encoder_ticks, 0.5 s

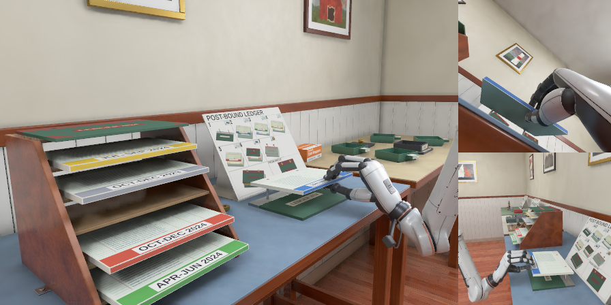R joints 8 65 97 39 -135 53, 818 -21 89, 100 8 -6, 5 4 100, 4, tips 18 39 180, 29 64 169, 7 64 163, -17 68 166, -39 81 155. Torso joints 473. Base. Camera 241 855 351, 74 -64 -18, -66 -75 -2
2138,2791,3150,2486,507,2646,4,18,39,180,29,64,169,7,64,163,-17,68,166,-39,81,155,473,0,0,2048

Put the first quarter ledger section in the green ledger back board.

2136,2813,3133,2498,495,2657,0,20,68,173,29,57,165,8,54,155,-17,68,166,-39,81,155,473,0,0,2048
